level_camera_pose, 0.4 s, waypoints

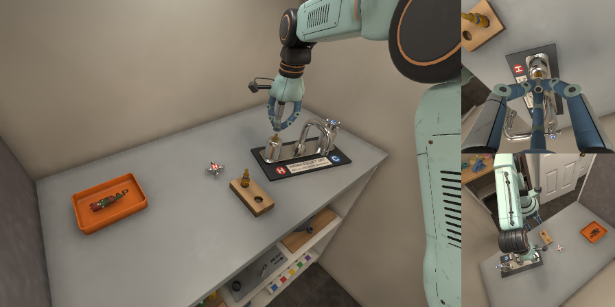R 158 354 560, 0 100 0, 41 0 91, 8, tips 0 -12 146, 11 7 146, -10 6 146. Base. Camera 490, 3 64 77, 100 -5 0
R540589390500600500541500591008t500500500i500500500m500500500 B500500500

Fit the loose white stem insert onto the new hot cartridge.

R540589390500600500541500591000t500516491i480488486m520488486
